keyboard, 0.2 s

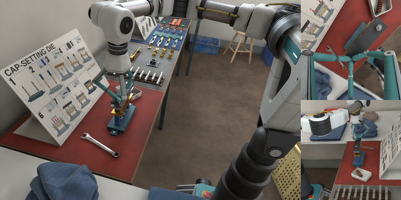R -74 475 596, 0 100 0, 99 0 -11, 7, tips 0 -8 166, 10 5 167, -9 4 167. Base. Camera 597, 6 60 80, 100 -9 0

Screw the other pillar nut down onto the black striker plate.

> e25 x7
